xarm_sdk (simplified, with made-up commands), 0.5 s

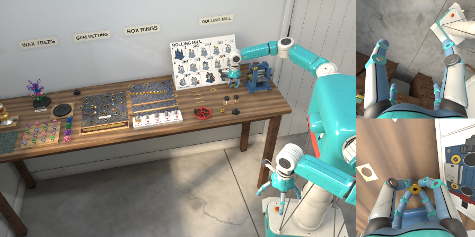R 503 -538 17, 0 1 -100, -68 -74 0, 20, tips 0 -17 122, 16 0 122, 0 17 122, -18 0 122. L 348 431 227, 1 0 -100, 0 -100 0, 126, tips 0 73 123, 73 0 123, 0 -73 123, -73 0 123. Base. Camera 579 1159 1252, 13 -73 -67, -99 -13 -5
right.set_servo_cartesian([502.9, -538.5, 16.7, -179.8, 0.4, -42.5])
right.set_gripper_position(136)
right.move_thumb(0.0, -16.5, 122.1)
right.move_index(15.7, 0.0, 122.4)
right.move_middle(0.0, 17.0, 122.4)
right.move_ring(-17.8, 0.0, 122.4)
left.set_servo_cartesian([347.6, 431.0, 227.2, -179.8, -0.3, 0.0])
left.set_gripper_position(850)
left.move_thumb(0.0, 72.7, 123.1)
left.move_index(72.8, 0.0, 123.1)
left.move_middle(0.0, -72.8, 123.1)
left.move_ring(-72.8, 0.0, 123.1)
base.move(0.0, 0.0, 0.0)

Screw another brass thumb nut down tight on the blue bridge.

right.set_servo_cartesian([497.5, -559.3, 88.2, -180.0, 0.2, -27.1])
right.set_gripper_position(35)
right.move_thumb(0.0, -5.7, 116.3)
right.move_index(-2.2, 0.0, 112.4)
right.move_middle(0.0, -1.0, 112.7)
right.move_ring(0.0, 0.0, 112.6)
